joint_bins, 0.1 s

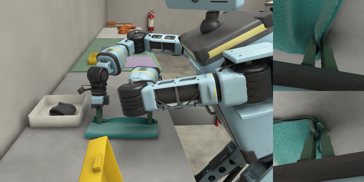R joints 124 25 -113 87 98 -65 62, 550 -111 820, 1 9 -100, -4 -100 -9, 11. L joints 106 -6 -95 100 -102 93 -74, 325 -101 820, 1 8 -100, -3 -100 -8, 11. Torso joints 384. Base. Camera 377 920 1330, 1 -94 -34, -100 0 -1

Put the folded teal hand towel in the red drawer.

128 128 128 128 128 128 128 16 128 128 128 128 128 128 128 15 128 128 128 128
